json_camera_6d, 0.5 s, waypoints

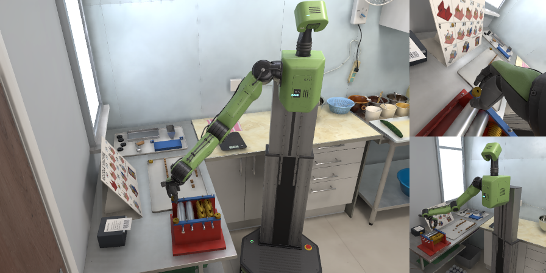R -141 276 1506, 5 89 45, -43 -39 82, 35, tips 14 22 124, 24 71 126, 6 71 125, -10 40 65. Base. Camera 1973, -3 -87 -49
{"arm": {"position": [-0.141, 0.276, 1.506], "rotation": [-0.903, 0.237, -0.357, -0.425, -0.392, 0.816], "gripper": 0.035, "thumb": [0.014, 0.022, 0.124], "index": [0.024, 0.071, 0.126], "middle": [0.006, 0.071, 0.125], "ring": [-0.010, 0.040, 0.065]}, "base": [0.000, 0.000, 0.000]}

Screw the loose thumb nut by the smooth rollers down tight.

{"arm": {"position": [-0.160, 0.277, 1.507], "rotation": [-0.639, 0.386, -0.665, -0.767, -0.257, 0.588], "gripper": 0.050, "thumb": [0.015, 0.014, 0.124], "index": [0.024, 0.079, 0.125], "middle": [0.006, 0.078, 0.126], "ring": [-0.010, 0.040, 0.066]}, "base": [0.000, 0.000, 0.000]}
